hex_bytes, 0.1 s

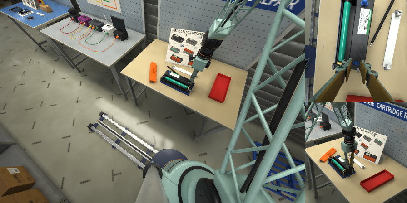R 330 670 575, 0 100 0, 53 0 85, 30. Camera 759, 0 88 48, 100 0 0

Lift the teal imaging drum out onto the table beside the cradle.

7FF7FF7E7800800800D4B
